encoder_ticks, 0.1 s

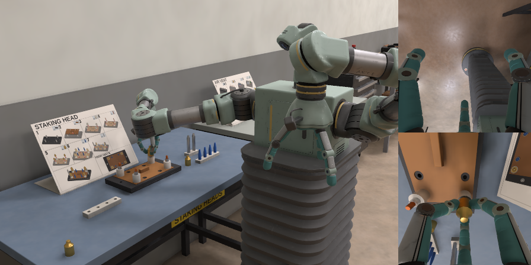R joints 74 45 95 97 59 121 115, 76 -690 83, 0 0 -100, -47 -88 0, 20, tips 0 -18 145, 16 9 145, -15 9 145. L joints 128 38 -105 88 -105 125 -54, 486 229 366, 0 0 -100, 51 -86 0, 142, tips 0 82 147, 71 -41 147, -71 -41 147. Torso joints 391. Base. Camera 1261 570 698, -74 -61 -30, -63 78 -2
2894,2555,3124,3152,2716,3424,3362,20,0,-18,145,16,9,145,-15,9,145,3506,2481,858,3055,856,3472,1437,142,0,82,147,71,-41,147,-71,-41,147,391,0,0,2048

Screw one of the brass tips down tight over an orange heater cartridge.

2830,2552,3119,3152,2702,3514,3637,5,0,5,132,-6,-7,130,7,-10,127,3506,2481,858,3054,856,3472,1437,142,0,82,147,71,-41,147,-71,-41,147,391,0,0,2048
